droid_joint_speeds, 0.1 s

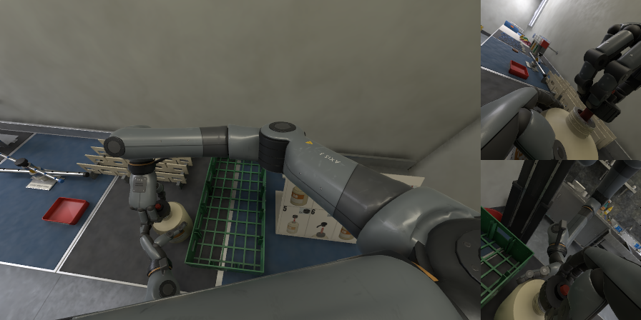R joints 74 2 -70 72 107 -87 -88, 375 195 1038, 0 2 -100, -98 21 0, 47, tips 17 15 124, 26 78 125, 6 77 125, -14 42 56. L joints -45 21 -22 106 -116 -34 -149, 370 204 951, 88 -38 -28, -41 -91 -3, 96, tips 18 21 118, 28 -99 125, 6 -104 125, -17 -101 122. Torso joints 816. Base. Head -10 53. Camera 123 -13 1562, 59 -11 -80, -17 -98 0

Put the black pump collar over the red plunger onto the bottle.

[-0.03, -0.03, -0.03, -0.07, -0.03, 0.01, -0.05, 0.67, 0.000, 0.000, 0.000, 0.000, 0.000, 0.000, 0.000, 0.000, 0.000, 0.000, 0.000, 0.000, 0.00, 0.00, 0.00, 0.00, 0.00, 0.00, 0.00, 0.06, 0.000, 0.000, 0.000, 0.000, 0.000, 0.000, 0.000, 0.000, 0.000, 0.000, -0.009, 0.001, 0.000, 0.000, 0.000, 0.00, 0.00, 0.00]
